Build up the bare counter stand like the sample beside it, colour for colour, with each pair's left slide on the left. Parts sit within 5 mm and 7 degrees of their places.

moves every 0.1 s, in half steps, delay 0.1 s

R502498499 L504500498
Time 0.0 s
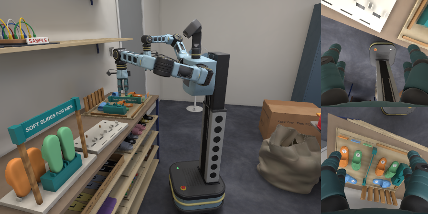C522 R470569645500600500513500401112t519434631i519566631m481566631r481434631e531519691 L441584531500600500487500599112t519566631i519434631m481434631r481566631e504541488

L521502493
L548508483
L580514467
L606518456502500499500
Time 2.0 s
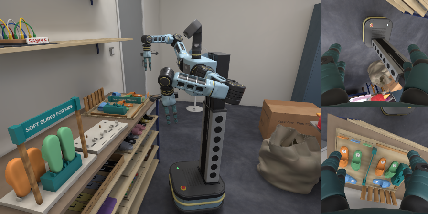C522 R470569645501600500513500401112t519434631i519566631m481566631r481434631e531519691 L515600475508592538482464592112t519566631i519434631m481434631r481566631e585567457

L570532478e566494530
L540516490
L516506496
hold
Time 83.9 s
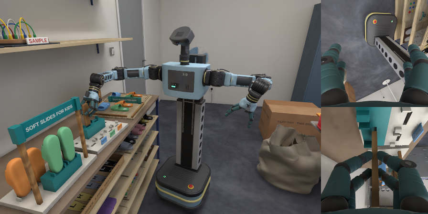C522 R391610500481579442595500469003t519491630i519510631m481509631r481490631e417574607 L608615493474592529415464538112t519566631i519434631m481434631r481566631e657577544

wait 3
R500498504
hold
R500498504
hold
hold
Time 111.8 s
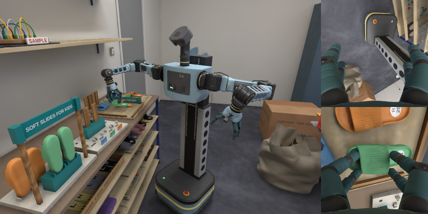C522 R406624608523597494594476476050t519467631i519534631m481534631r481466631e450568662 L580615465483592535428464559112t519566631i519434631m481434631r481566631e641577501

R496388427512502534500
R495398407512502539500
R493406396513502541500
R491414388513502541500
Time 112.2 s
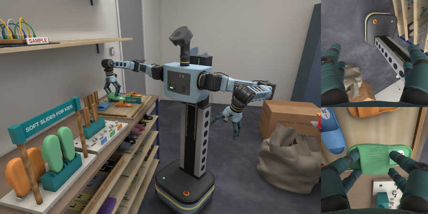C522 R405604595503600501597497475050t519467631i519534631m481534631r481467631e442568655 L580615465483592535428464559112t519566631i519434631m481434631r481566631e641577501

R492420386511502542500e425498397
R493428387510502540500e435478399 Le499498498
R494436394510500538500e451456406
R494440398511500537500e462438407
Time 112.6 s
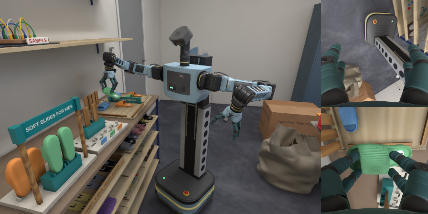C522 R403592579483598508595518475050t519467631i519533631m481534631r481467631e432568642 L580615465483592535428464559112t519566631i519434631m481434631r481566631e641577501

R492440395512502539500e472426399
R492438386512502543500e481418387
R490440378512502546500e495410382
R491442372512500546500e510404378
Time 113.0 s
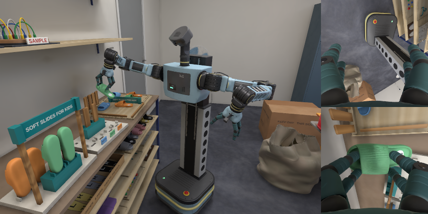C522 R401583561462591515588540476050t519467631i519533631m481533631r481467631e427557625 L580615465483592535428464559112t519566631i519434631m481434631r481566631e641577501

R491444372512500546500e528402373
R491448372512500546500e545404370
R490450373510500547500e557418366
R488456374511498549500e559446363
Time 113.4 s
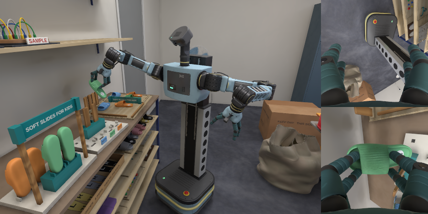C522 R398572538438575523572566480050t519467631i519533631m481533631r481467631e433537598 L580615465483592535428464559112t519566631i519434631m481434631r481566631e641577501

R488460374511498549500e561476362
R489468376513498548500e561500362
R489476380512498546500
R490490387512498546500
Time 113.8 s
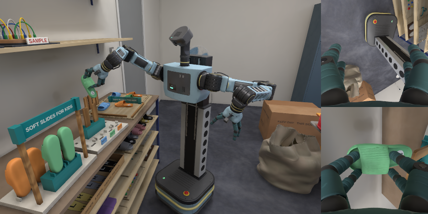C522 R396565517421554528552584485049t519467631i519533631m481533631r481467631e443535575 L580615465483592535428464559112t519566631i519434631m481434631r481566631e641577501

R490506398512498546500
R494526419509496541500
R498550451506496528500
R499556478504496516500
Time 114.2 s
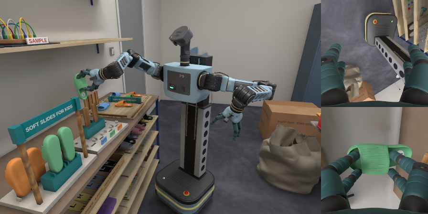C522 R394564500410530531529595491049t519467631i519533631m481533631r481467631e452543559 L580615465483592535428464559112t519566631i519434631m481434631r481566631e641577501

R500542496
R499522503
hold
hold
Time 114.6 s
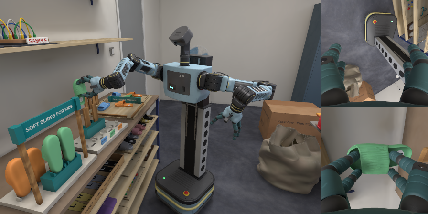C522 R394571499408526530524597492049t519467631i519533631m481533631r481467631e451546558 L580615465483592535428464559112t519566631i519434631m481434631r481566631e641577501

hold
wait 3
R498500505
hold
hold
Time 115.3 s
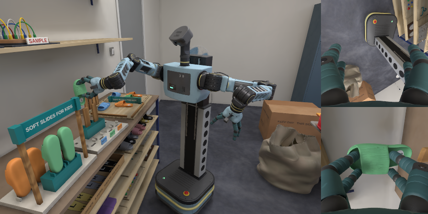C522 R394571499408526530525597493049t519468631i519533631m481533631r481467631e451546558 L580615465483592535428464559112t519566631i519434631m481434631r481566631e641577501

hold
hold
R502520504
R503544505498502501500
R505570504499502503500
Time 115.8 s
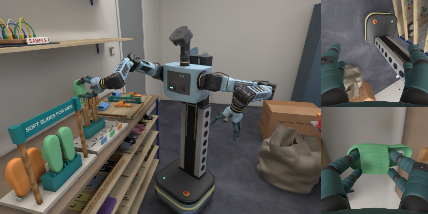C522 R394573499408526530525597492049t519468631i519533631m481533631r481467631e451547558 L580615465483592535428464559112t519566631i519434631m481434631r481566631e641577501

R505582502
R507590501501500502500
R507590501501500502500
R508582502499500503500
